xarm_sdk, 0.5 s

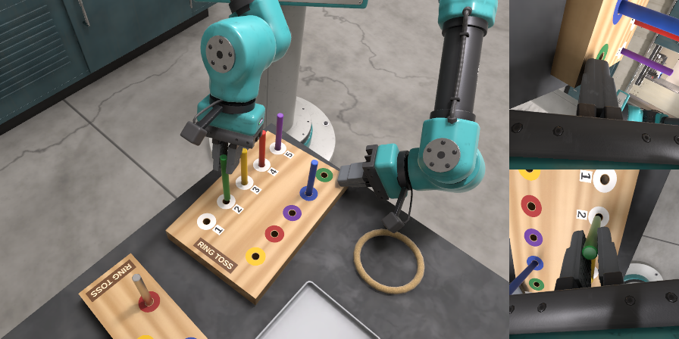R 791 -70 137, 34 -9 -94, -27 -96 -1, 11. L 737 146 44, -20 -84 -50, -12 -48 87, 0. Camera 1226 4 691, -60 -4 -80, -7 100 0
right.set_servo_cartesian([791.2, -70.0, 136.6, -179.6, -20.5, -15.6])
right.set_gripper_position(103)
left.set_servo_cartesian([737.5, 146.0, 43.9, 120.0, -0.3, -13.9])
left.set_gripper_position(0)

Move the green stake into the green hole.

right.set_servo_cartesian([758.8, 13.8, 157.7, -179.7, -20.5, -15.6])
right.set_gripper_position(3)
left.set_servo_cartesian([737.4, 145.9, 37.0, 120.7, -0.4, -13.7])
left.set_gripper_position(3)
